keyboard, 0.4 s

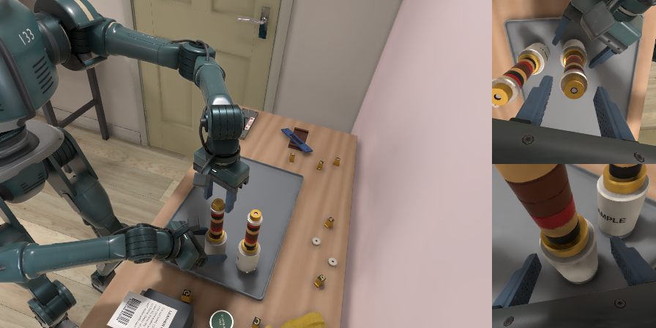R -13 701 481, 67 59 45, 56 0 -83, 83. L -5 539 488, 0 100 0, -81 0 59, 50. Base. Camera 758, 7 66 75, 99 -10 0

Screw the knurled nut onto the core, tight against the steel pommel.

R> a52 r45 s34 L> a28 r30 w25 k5 q5 l5
